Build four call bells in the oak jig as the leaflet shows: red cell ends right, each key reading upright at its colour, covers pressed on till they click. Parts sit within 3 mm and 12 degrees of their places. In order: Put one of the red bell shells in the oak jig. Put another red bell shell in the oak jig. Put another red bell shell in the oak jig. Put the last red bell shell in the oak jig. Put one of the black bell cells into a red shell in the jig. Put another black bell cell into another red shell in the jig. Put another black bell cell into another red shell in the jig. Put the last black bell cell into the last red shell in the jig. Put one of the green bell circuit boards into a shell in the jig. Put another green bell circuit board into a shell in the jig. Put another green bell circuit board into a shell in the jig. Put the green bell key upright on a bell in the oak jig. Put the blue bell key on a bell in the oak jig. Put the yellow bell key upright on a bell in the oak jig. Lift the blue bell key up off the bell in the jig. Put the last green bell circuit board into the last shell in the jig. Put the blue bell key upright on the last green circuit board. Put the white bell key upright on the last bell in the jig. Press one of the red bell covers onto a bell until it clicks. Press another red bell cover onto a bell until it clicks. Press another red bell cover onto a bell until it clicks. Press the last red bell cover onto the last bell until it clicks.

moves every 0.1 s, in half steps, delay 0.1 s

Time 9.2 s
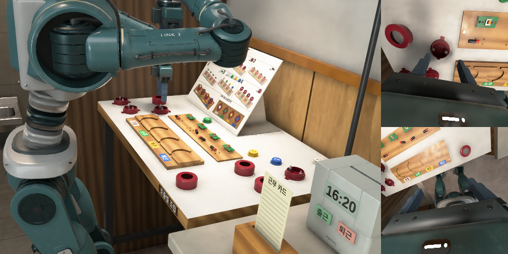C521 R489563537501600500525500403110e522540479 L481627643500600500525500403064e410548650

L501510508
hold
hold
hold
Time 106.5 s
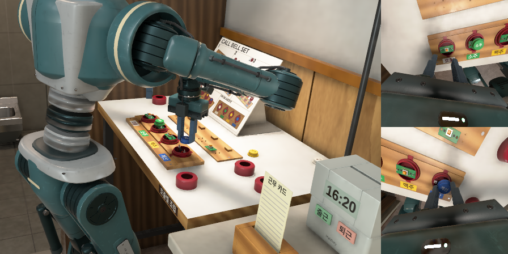C521 R505628547502600500586499449028e557568494 L471615613501600500502500400036e402548640

hold
hold
hold
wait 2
R500502500500492500500
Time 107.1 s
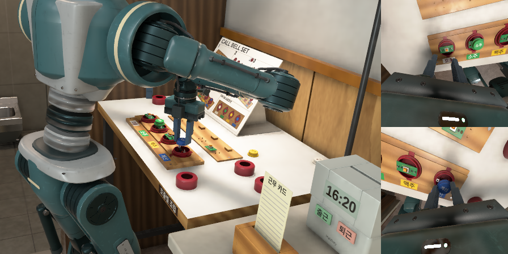C521 R504629547501600500586499449028e556569495 L471615613501600500502500400036e402548640

R500506500500486500500
R500510502500488500500
R500512502500492500500
R500512500
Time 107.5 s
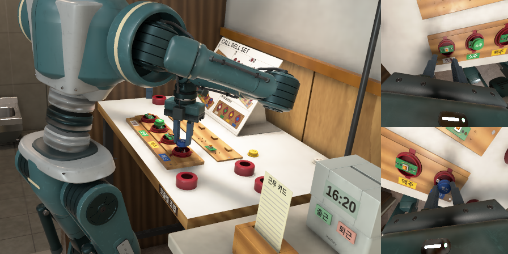C521 R504630547501600500590499456028e556569495 L471615613501600500502500400036e402548640

R500508500
hold
hold
hold
R500500500500500500514
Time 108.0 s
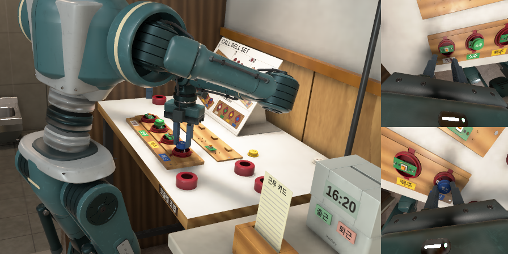C521 R504632547501600500590499457028e556570495 L471615613501600500502500400036e402548640

R500500500500500500508
hold
hold
R502486500
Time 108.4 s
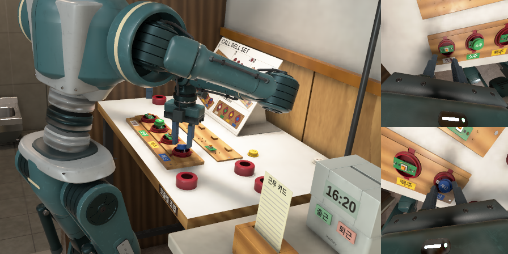C521 R504632547501600500590499457036e556570495 L471615613501600500502500400036e402548640

R504460500
R524452506500508500500
R557464515500522500500
R582484521500532500506
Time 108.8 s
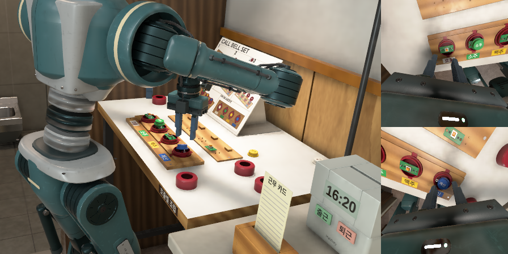C521 R507624548501600500588499453036e557567494 L471615613501600500502500400036e402548640

R592500524500536500500
R594508524500536500500
R596510524500536500500
R598510525500536500500
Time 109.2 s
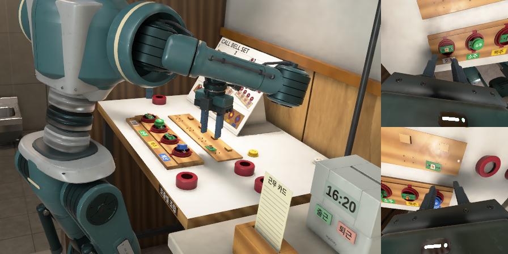C521 R528624553501600500573499431042e559563487 L471615613501600500502500400036e402548640

R594510524500536500500
R594516526502534498500
R592524526502530498500
R582530521500522498500
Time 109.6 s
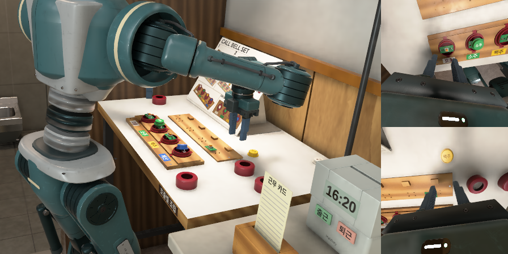C521 R546626557500600500555500416042e559563484 L471615613501600500502500400036e402548640

R563532515
R539526511500504500500
R518514506
R508506503
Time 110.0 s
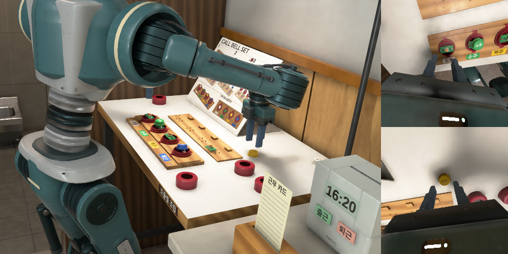C521 R560633561500600499545499411042e558565487 L471615613501600500502500400036e402548640

hold
hold
R498500500
hold
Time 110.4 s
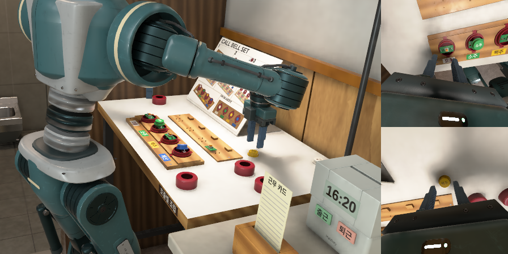C521 R561633561501600500545499411042e558565488 L471615613501600500502500400036e402548640

hold
hold
R500514500
R500530500
R498534498
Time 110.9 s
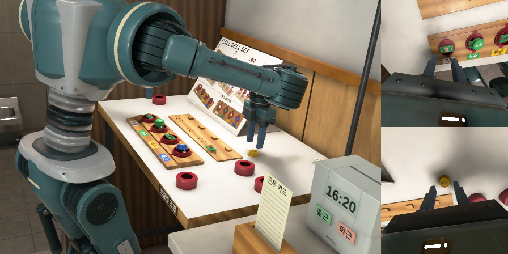C521 R561634561501600500545499411042e558566488 L471615613501600500502500400036e402548640

R500526500
R500520500
R500514500500500498479
R500508500
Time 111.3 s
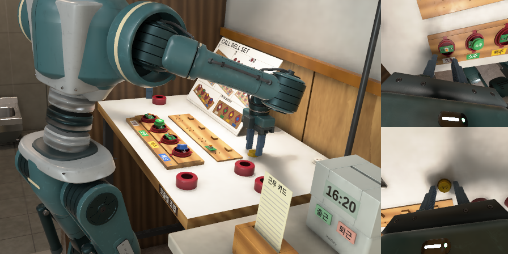C521 R561640561501600500545499411042e557568488 L471615613501600500502500400036e402548640

hold
R500502500
hold
R500502500500500500492
hold
R500498500
R498478500
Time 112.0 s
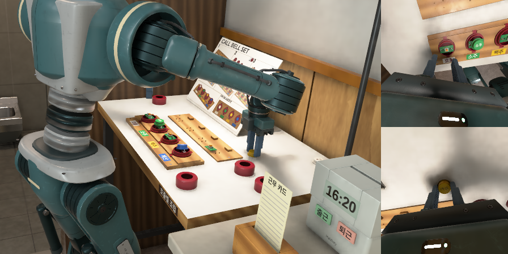C521 R561641561502600500545499411028e557569489 L471615613501600500502500400036e402548640

R492456501
R463450505
R431458506
R413470509
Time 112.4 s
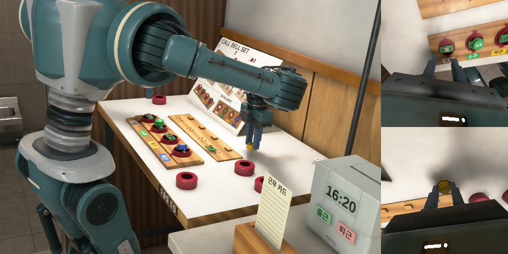C521 R557634561501600500545499411028e558566488 L471615613501600500502500400036e402548640

R405482510e498498524
R403488510
R403486510500502502500
R403486510
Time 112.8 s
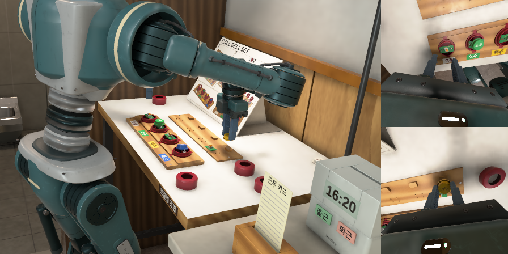C521 R537629563502600500545499411028e558565493 L471616613501600500502500400036e402548640

R403488512
R403488510
R403488510
R405496510
